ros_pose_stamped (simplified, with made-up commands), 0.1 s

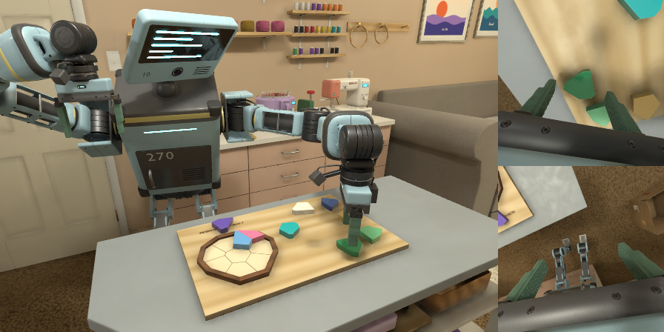R 389 -166 1142, 0 0 -100, 0 -100 0, 110. L 644 399 926, 0 0 -100, -93 38 0, 76. Camera 1156 67 1302, -92 18 -35, 21 98 -3
right_pose: {position: {x: 0.3892, y: -0.1655, z: 1.1421}, orientation: {x: -1.000, y: 0.000, z: -0.001, w: 0.000}}
right_gripper: {position: 0.1100}
left_pose: {position: {x: 0.6442, y: 0.3991, z: 0.9256}, orientation: {x: 0.557, y: -0.831, z: -0.001, w: 0.002}}
left_gripper: {position: 0.0762}

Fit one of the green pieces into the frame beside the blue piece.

right_pose: {position: {x: 0.3890, y: -0.1657, z: 1.1421}, orientation: {x: -1.000, y: 0.000, z: 0.000, w: 0.000}}
left_pose: {position: {x: 0.6468, y: 0.4064, z: 0.9160}, orientation: {x: 0.534, y: -0.846, z: -0.001, w: 0.002}}
